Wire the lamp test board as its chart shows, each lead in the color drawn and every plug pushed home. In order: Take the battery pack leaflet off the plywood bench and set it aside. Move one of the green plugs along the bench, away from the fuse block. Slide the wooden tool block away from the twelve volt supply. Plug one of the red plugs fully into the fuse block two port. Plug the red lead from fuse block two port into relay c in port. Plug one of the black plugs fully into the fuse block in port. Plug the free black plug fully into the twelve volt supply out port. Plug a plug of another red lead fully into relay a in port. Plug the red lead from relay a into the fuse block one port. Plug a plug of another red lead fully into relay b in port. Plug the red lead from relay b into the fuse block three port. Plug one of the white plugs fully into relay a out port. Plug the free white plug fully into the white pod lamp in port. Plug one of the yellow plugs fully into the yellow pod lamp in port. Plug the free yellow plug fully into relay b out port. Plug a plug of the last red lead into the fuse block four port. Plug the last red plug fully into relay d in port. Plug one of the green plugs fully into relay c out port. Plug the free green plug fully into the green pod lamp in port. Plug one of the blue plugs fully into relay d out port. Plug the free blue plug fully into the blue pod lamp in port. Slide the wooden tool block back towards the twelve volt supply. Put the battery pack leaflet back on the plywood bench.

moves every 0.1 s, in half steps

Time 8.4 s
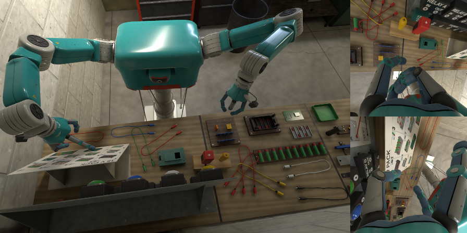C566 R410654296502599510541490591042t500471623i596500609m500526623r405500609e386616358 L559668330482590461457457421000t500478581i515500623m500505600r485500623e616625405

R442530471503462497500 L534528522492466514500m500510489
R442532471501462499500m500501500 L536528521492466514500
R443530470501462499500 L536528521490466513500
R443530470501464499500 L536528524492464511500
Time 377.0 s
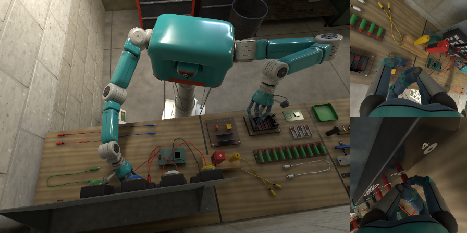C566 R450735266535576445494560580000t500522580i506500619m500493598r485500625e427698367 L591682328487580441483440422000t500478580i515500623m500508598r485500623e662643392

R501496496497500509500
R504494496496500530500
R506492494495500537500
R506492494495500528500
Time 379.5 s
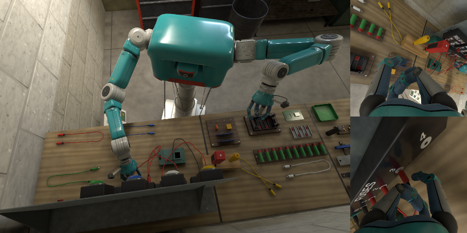C566 R451736268513580441494560580000t500522580i517500623m500493598r483500623e424700369 L591682327487580441483440422000t500478580i515500623m500508598r485500623e662643392

hold
hold
Ri487500497r514500496
R501496501i482500490r519500490
Ri482500489r518500489
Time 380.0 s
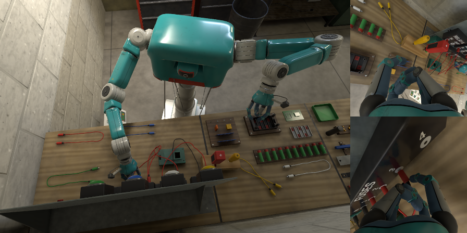C566 R451736268513580441494560580000t500522580i509500621m500493598r490500621e424700369 L591682327487580441483440422000t500478580i515500623m500508598r485500623e662643392

Ri483500488r513500493
Ri483500488r517500488
Ri483500487
hold
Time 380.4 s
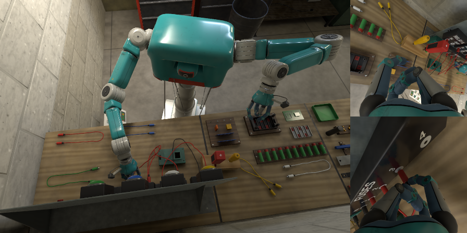C566 R451736268513580441494560580000t500522580i507500619m500492598r491500620e424700369 L591682327487580441483440422000t500478580i515500623m500508598r485500623e662643392

hold
hold
R501500499499500501500
R503502494
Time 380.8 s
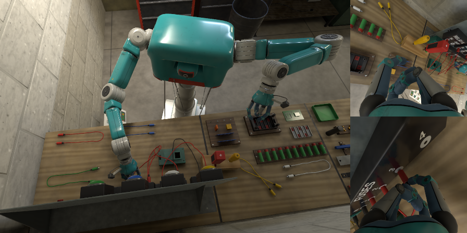C566 R451736268513580441494560580000t500522580i507500618m500493598r491500620e424700369 L591682327487580441483440422000t500478580i515500623m500508598r485500623e662643392

R503502491499500493500i484500488
R500498489500500483500
R500498486501500476500
R500496486502500472500
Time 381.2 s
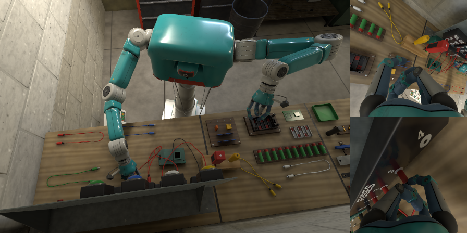C566 R451737267521579442500559581000t500522580i507500618m500492598r492500620e425700369 L591682328487580441483440422000t500478580i515500623m500508598r485500623e662643392

R500498489502500472500
R500496492503500475500
R501496493501500484500
hold
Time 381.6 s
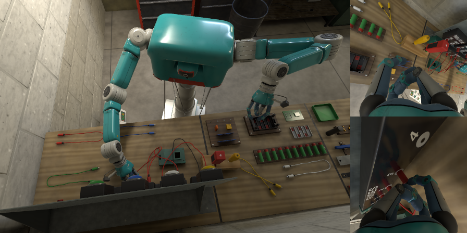C566 R451737267534576444509556582000t500522580i506500618m500493598r491500619e426700368 L591682328487580441483440422000t500478580i515500623m500508598r485500623e662643392

hold
hold
Ri510500500r491500499
Ri509500499
Ri509500499r491500499
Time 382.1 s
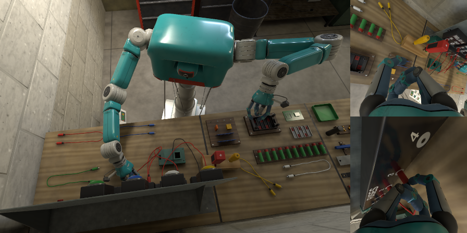C566 R451736266534575444510557582000t500522580i511500617m500493598r487500618e426700368 L591682328487580441483440422000t500478580i515500623m500508598r485500623e662643392

Ri511500500r491500498
Ri506500504r496500502
Ri498500503r502500503
Ri493500502r507500502
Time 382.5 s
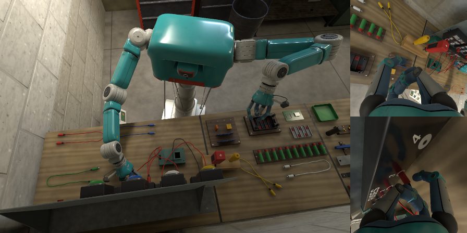C566 R451736266534575444510557582000t500522580i519500619m500493598r480500619e426700368 L591682327487580441483440422000t500478580i515500623m500508598r485500623e662643392

Ri494500502r506500502
Ri498500503r502500503
Ri501500503
hold
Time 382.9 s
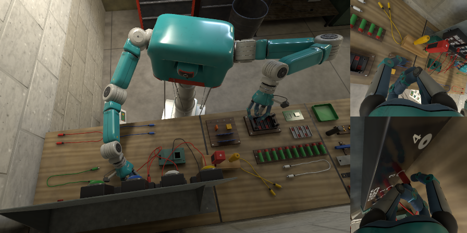C566 R451736266534575444510557582000t500522580i515500623m500493598r484500623e426700368 L591682327487580441483440422000t500478580i515500623m500508598r485500623e662643392

hold
R493486516
R486470534
R479454553497496503500e444518537
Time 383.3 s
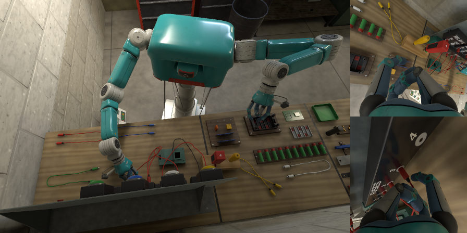C566 R449732270534575444509557582000t500522580i515500623m500492598r485500623e421701371 L591682327487580441483440422000t500478580i515500623m500508598r485500623e662643392

R478440565497490506500e440512542
R480434575496484510500
R480430578495478514500
R481430579495476517500
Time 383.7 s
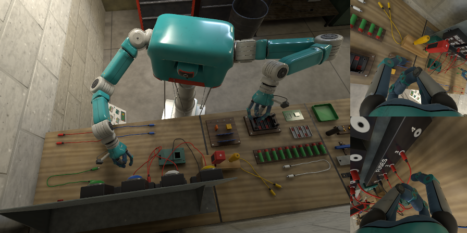C566 R444719286535576445494560579000t500522580i515500623m500493598r485500623e408702380 L591682327487580441483440422000t500478580i515500623m500508598r485500623e662643392

R480430578495476517500
R477430578496476516500
R475428577495478514500
R474428578495478514500
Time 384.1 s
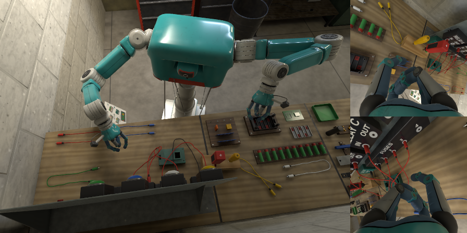C566 R440706301534578447476562575000t500522580i515500623m500493598r485500623e396696389 L591682327487580441483440422000t500478580i515500623m500508598r485500623e662643392

R474432578495478514500
R477438570496480513500
R479446558497484511500
R485460541499488507500e485484519
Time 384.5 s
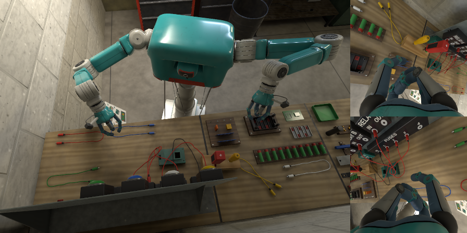C566 R435692317534579449458561568000t500522580i515500623m500493598r485500623e388689397 L591682327487580441483440422000t500478580i515500623m500508598r485500623e662643392

R492474528499492504500
R496486516500496503500
hold
hold
